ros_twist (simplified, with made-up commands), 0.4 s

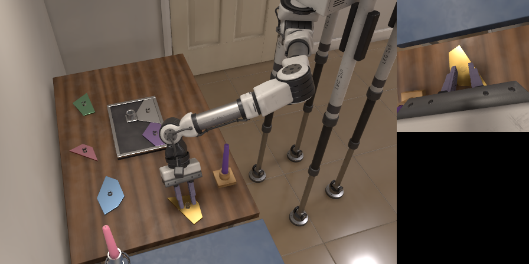R 839 235 27, 12 49 -86, 97 -24 0, 27. Base. Camera 1179 808 1030, -38 -57 -73, -83 56 0

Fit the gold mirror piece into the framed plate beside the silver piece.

twist: {linear: {x: 0.002, y: -0.001, z: 0.020}, angular: {x: 0.00, y: 0.00, z: 0.00}}
gripper: {position: 0.000}
cmd_vel: {linear: {x: 0.000, y: 0.000}, angular: {z: 0.000}}
